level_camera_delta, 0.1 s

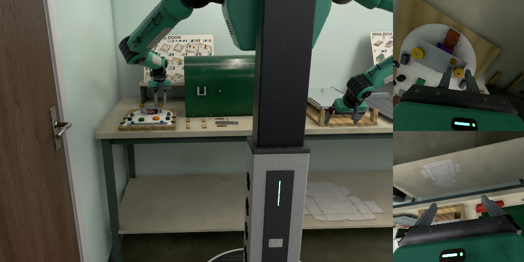R 589 438 1389, -1 81 59, -100 0 -2, 110. L -198 459 1813, -1 100 0, 95 1 33, 33. Base. Camera 532, 0 32 95, 100 1 0

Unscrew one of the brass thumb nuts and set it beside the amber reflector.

R500500500 L500500499500524499500 B500500500
